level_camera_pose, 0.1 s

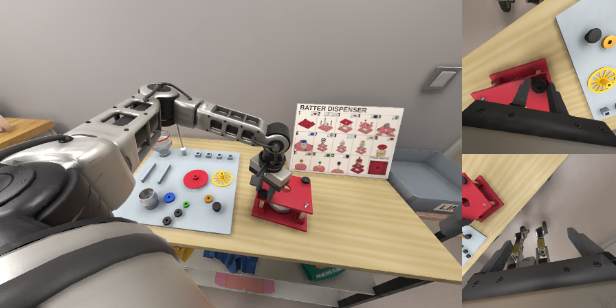R 338 201 60, 0 100 0, 78 0 -63, 110. L 108 411 311, 0 100 1, -66 0 75, 34. Base. Head 39 39. Camera 531, 0 63 78, 100 0 0
R585550265500600500578500437110 L527603328500600501434500575034 B500500500 E500500

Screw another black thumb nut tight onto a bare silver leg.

L527603328500600501407500536034
